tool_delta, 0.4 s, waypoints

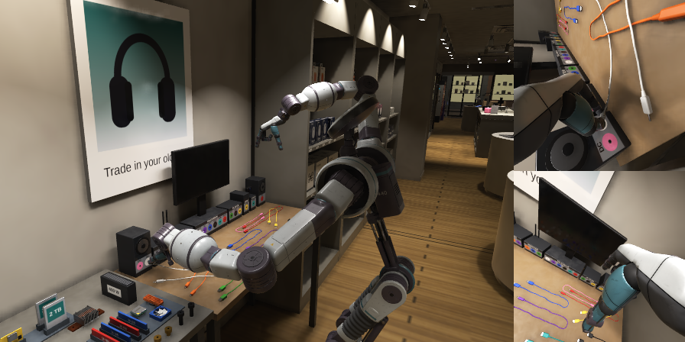R 67 326 1907, 0 100 0, -86 0 51, 85, tips 21 -14 152, 22 129 153, 8 55 93. L -452 775 1460, -73 64 24, -47 -21 -86, 0, tips 19 -44 153, 25 -71 156, 9 -56 78. Base. Camera 835, 0 24 97, 100 -1 0

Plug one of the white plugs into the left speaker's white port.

R500500500500500500501t500500500i500500500m500500500 L497500504500500500500t501489497i501513496m500500501 B499500500
